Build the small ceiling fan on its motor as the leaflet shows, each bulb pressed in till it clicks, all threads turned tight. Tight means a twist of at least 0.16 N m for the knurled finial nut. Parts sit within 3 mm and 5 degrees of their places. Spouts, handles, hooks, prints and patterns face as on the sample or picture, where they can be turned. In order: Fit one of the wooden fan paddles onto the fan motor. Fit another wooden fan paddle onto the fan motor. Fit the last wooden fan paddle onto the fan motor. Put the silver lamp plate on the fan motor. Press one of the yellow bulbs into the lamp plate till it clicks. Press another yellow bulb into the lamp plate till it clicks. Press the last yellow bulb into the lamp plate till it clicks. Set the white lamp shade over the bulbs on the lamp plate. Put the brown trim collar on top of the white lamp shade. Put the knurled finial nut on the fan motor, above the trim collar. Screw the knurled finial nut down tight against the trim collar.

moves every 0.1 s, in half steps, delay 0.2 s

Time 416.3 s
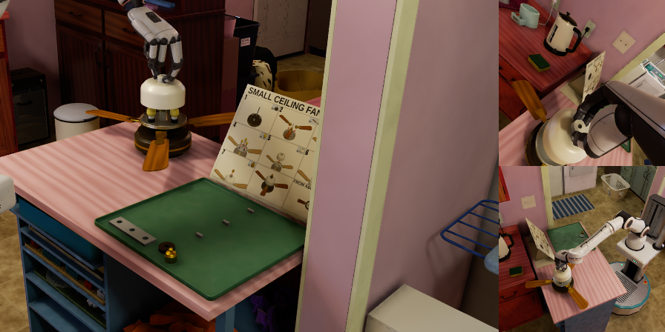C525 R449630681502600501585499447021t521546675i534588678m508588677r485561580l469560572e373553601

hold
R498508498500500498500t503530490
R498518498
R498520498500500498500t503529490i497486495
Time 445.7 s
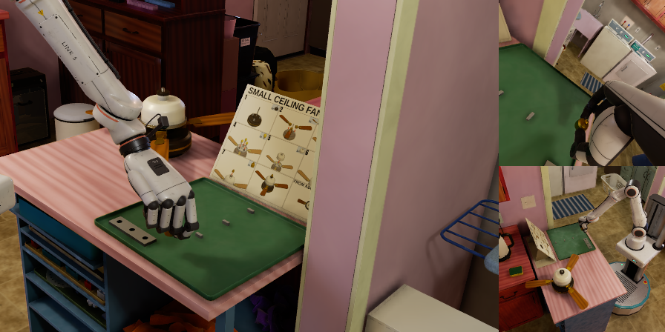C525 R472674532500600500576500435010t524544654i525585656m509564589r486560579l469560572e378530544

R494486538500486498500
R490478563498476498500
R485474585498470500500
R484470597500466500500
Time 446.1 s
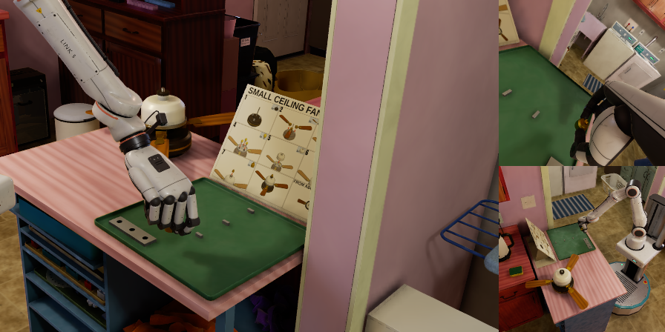C525 R472673536501600500579500439010t524544654i525585656m509564589r486560579l469560572e376529545

R484470599502464500500
R482470601502462500500
R482468603502462500500
R484468601502462500500
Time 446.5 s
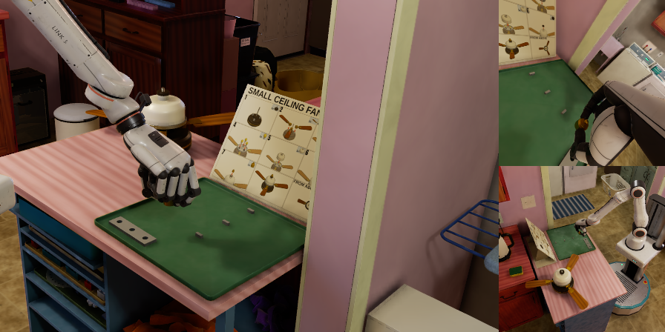C525 R468666559502600499593498464010t524544654i525585656m509564589r486560579l469560572e366526548

R484468601502462500500
R484468603502462500500
R484468599502464500500
R486468603502462500500
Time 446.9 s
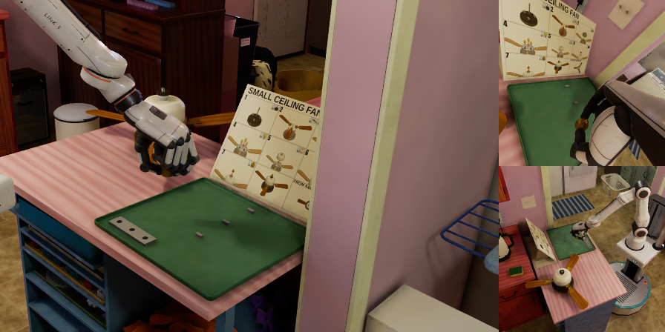C525 R465659581503600498600497492010t524544654i525585656m509564589r486560579l469560572e360525548

R486468603502462500500
R484468603504462502500
R484468601504462502500
R484468603504462500500
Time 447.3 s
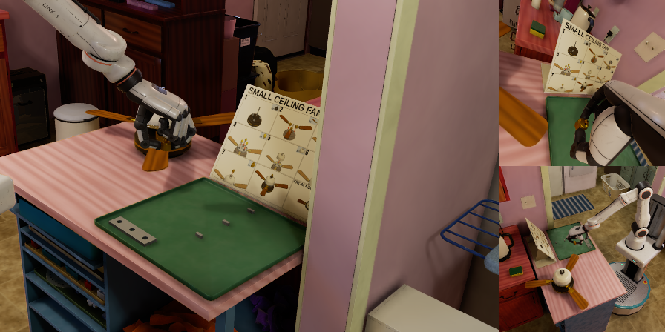C525 R462652604503600499598497520010t524544654i525585656m509564589r486560579l469560572e359525550

R483468605504462500500
R484468603502462500500
R484468601502462500500
R484468601504464500500
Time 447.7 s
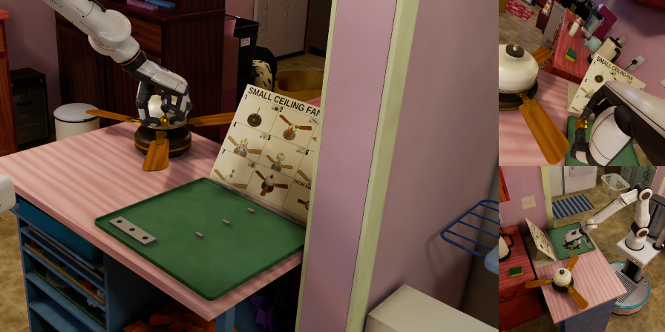C525 R458645626503600500588497547010t524544654i525585656m509564589r486560579l469560572e361526554

R484468601506464501500
R484466603504462500500
R483466605504462500500
R484466603504462500500
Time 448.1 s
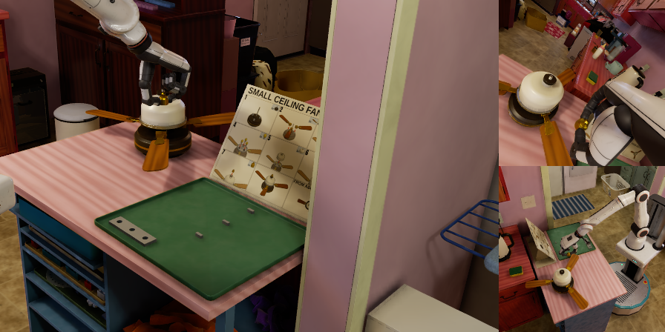C525 R455638649504600501572497570010t524544654i525585656m509564589r486560579l469560572e365528560

R486468599506464501500
R486476595506466501500
R487488585504468500500
R491508553504480500500
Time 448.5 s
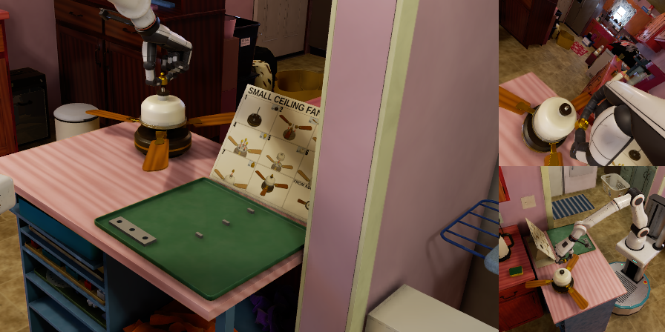C525 R452632668504600502552497585010t524544654i525585656m509564589r486560579l469560572e370531567

R496522522504492500500
R500518502
hold
hold
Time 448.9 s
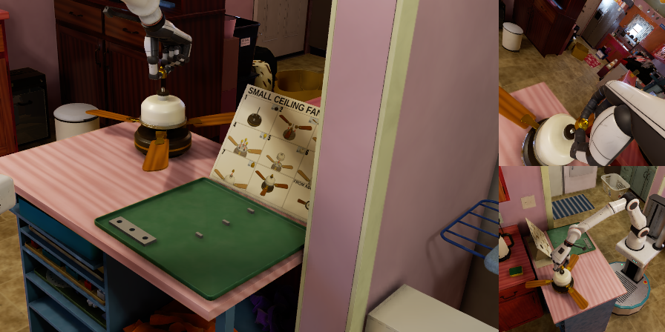C525 R450634681504600503538496592010t524544654i525585656m509564589r486561579l469560572e375536574

R500498498502500500500
hold
hold
hold
